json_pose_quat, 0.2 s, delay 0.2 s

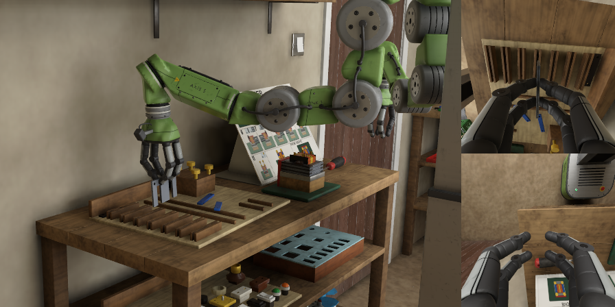R 332 -503 135, 0 0 -100, 0 100 0, 22, tips 18 -19 147, 18 19 147, -18 19 147, -18 -19 146. L 514 353 124, -5 -5 -100, 99 11 -6, 0, tips 19 7 145, 18 -7 146, -18 -7 146, -18 7 146. Base. Camera -523 1484 536, 58 -78 -22, -80 -60 2
{"right": {"position": [0.332, -0.503, 0.135], "rotation": [0.001, -0.001, -1.000, 0.001], "gripper": 0.022, "thumb": [0.018, -0.019, 0.147], "index": [0.018, 0.019, 0.147], "middle": [-0.018, 0.019, 0.147], "ring": [-0.018, -0.019, 0.146]}, "left": {"position": [0.514, 0.353, 0.124], "rotation": [0.002, -0.665, -0.746, 0.036], "gripper": 0.000, "thumb": [0.019, 0.007, 0.145], "index": [0.018, -0.007, 0.146], "middle": [-0.018, -0.007, 0.146], "ring": [-0.018, 0.007, 0.146]}, "base": [0.000, 0.000, 0.000]}

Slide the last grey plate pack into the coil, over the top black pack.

{"right": {"position": [0.332, -0.504, 0.135], "gripper": 0.023, "thumb": [0.018, -0.020, 0.146], "index": [0.018, 0.020, 0.147], "ring": [-0.018, -0.019, 0.147]}, "left": {"position": [0.560, 0.281, 0.153], "rotation": [0.000, -0.571, -0.799, 0.191], "thumb": [0.019, -0.023, 0.126], "index": [0.018, 0.035, 0.113], "middle": [-0.018, 0.034, 0.114], "ring": [-0.018, -0.035, 0.113]}}
